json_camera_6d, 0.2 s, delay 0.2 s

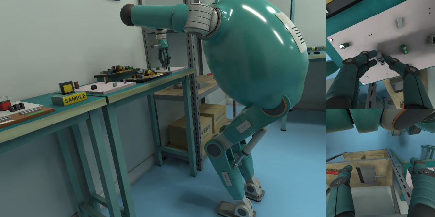R 356 -520 1245, 12 95 30, -61 31 -73, 126, tips 0 -75 146, 12 74 147, -12 74 147. L 9 -278 1254, 12 95 30, -50 -20 84, 15, tips 0 16 145, 12 -15 147, -12 -15 147. Base. Camera 949, -12 -95 -29
{"right": {"position": [0.356, -0.520, 1.245], "rotation": [0.780, 0.099, -0.617, -0.614, 0.308, -0.727], "gripper": 0.126, "thumb": [0.000, -0.075, 0.146], "index": [0.012, 0.074, 0.147], "middle": [-0.012, 0.074, 0.147]}, "left": {"position": [0.009, -0.278, 1.254], "rotation": [-0.855, 0.251, -0.453, -0.505, -0.204, 0.839], "gripper": 0.015, "thumb": [0.000, 0.016, 0.145], "index": [0.012, -0.015, 0.147], "middle": [-0.012, -0.015, 0.147]}, "base": [0.000, 0.000, 0.000]}

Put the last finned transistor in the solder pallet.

{"right": {"position": [0.356, -0.520, 1.245], "rotation": [0.780, 0.099, -0.617, -0.614, 0.308, -0.727], "gripper": 0.126, "thumb": [0.000, -0.075, 0.146], "index": [0.012, 0.074, 0.147], "middle": [-0.012, 0.074, 0.147]}, "left": {"position": [0.008, -0.279, 1.254], "rotation": [-0.855, 0.251, -0.454, -0.505, -0.204, 0.839], "gripper": 0.000, "thumb": [0.000, 0.010, 0.145], "index": [0.012, -0.015, 0.147], "middle": [-0.012, -0.003, 0.144]}, "base": [0.000, 0.000, 0.000]}
